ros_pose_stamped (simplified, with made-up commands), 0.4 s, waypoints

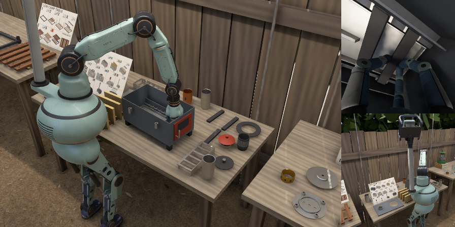R 303 -366 745, 3 -4 -100, -7 -100 3, 15, tips 0 -26 146, 6 8 142, -7 8 142. Base. Camera -903 -1252 1902, 65 49 -58, 61 -79 0
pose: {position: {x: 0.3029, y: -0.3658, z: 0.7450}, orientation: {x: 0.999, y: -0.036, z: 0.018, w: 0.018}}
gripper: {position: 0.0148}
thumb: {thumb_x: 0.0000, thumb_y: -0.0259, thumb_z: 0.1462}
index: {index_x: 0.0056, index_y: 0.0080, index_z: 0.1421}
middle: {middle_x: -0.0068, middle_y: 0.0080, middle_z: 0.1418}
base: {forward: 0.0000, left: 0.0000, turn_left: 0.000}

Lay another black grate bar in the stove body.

pose: {position: {x: 0.3030, y: -0.3658, z: 0.7450}, orientation: {x: 0.999, y: -0.036, z: 0.018, w: 0.018}}
gripper: {position: 0.0183}
thumb: {thumb_x: 0.0000, thumb_y: -0.0282, thumb_z: 0.1463}
index: {index_x: 0.0082, index_y: 0.0097, index_z: 0.1423}
middle: {middle_x: -0.0099, middle_y: 0.0097, middle_z: 0.1420}
base: {forward: 0.0001, left: 0.0002, turn_left: 0.000}
